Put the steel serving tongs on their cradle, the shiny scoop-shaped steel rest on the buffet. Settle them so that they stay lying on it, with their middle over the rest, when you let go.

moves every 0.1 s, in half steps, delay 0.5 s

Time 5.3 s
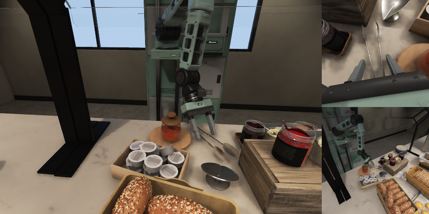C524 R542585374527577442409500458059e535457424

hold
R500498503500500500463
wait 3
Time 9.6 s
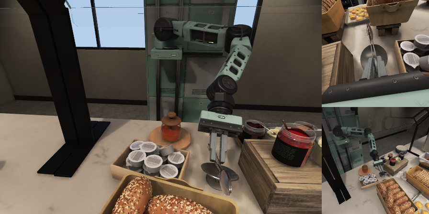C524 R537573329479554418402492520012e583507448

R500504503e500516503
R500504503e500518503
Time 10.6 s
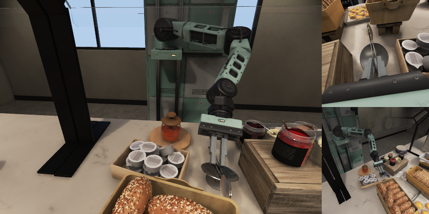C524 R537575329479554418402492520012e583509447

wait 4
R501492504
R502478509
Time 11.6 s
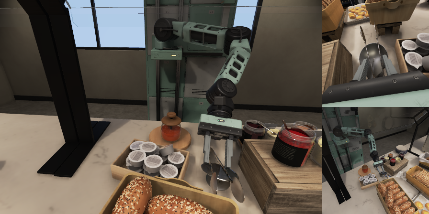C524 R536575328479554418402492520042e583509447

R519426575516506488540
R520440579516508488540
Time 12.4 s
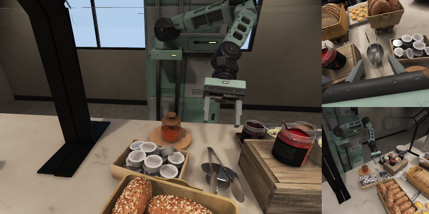C524 R541553346480563425403498524081e586475455

hold
hold
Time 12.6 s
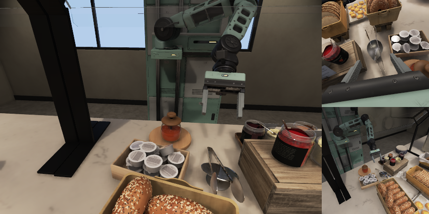C524 R543551352482566427403500525082e586468458

hold
hold
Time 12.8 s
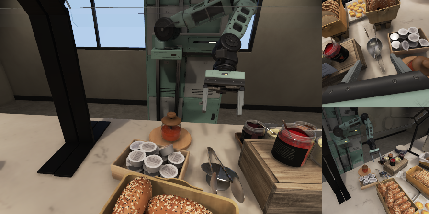C524 R543551354482567428403500525093e586465460

hold
hold
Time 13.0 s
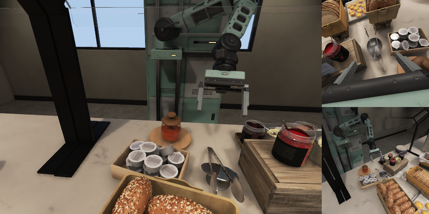C524 R543551353482567428403500525110e585465460

hold
hold
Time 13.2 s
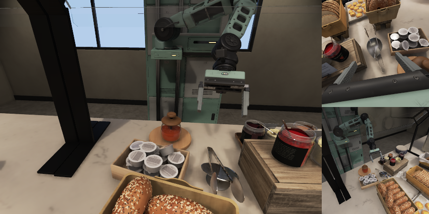C524 R543551353482567428403500525110e585465460

hold
hold
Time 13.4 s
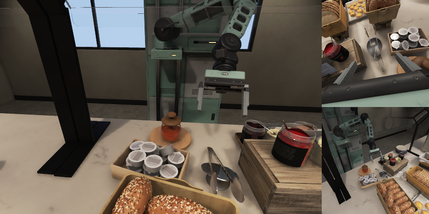C524 R543551353482567428403500525110e585465460

hold
hold
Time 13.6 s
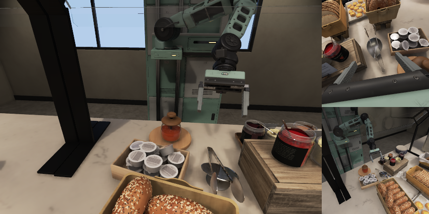C524 R543551353482567428403500525110e585465460

done
